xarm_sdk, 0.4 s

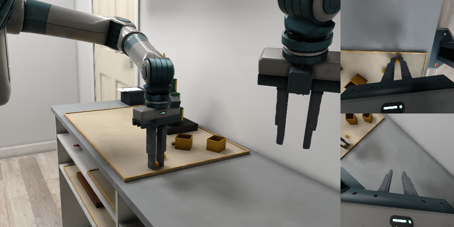R 562 -439 206, 31 22 -93, 58 -82 0, 34. L 477 -67 24, 0 0 -100, -98 -18 0, 19. Base. Camera 86 -796 395, 49 83 -26, 86 -50 3
right.set_servo_cartesian([562.4, -439.3, 206.4, -180.0, -22.1, 35.1])
right.set_gripper_position(226)
left.set_servo_cartesian([477.5, -67.2, 23.8, -179.9, 0.2, -79.9])
left.set_gripper_position(123)
base.move(0.0, 0.0, 0.0)

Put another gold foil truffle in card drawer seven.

right.set_servo_cartesian([562.4, -439.5, 206.3, -180.0, -22.1, 35.1])
left.set_servo_cartesian([483.8, -63.5, 53.5, -179.9, 0.3, -81.9])
left.set_gripper_position(103)
base.move(0.0, -0.1, 0.0)
